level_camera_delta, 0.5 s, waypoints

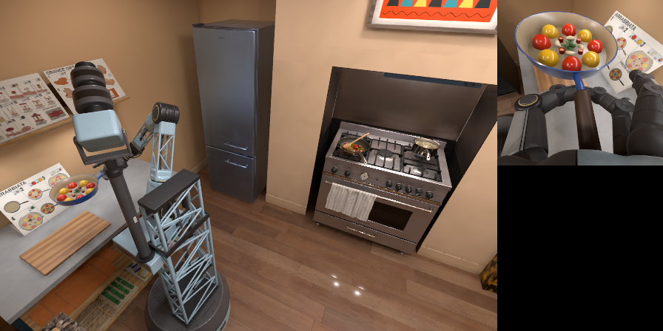R -943 996 1303, -73 50 -46, -59 -13 80, 0, tips 0 -12 158, 30 95 176, 0 6 161, -30 95 176. Base. Camera 1288, 0 57 82, 100 0 0

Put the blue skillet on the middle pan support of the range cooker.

R501497500495500504500t500516489i500500500m500474480r500500500 B500500433
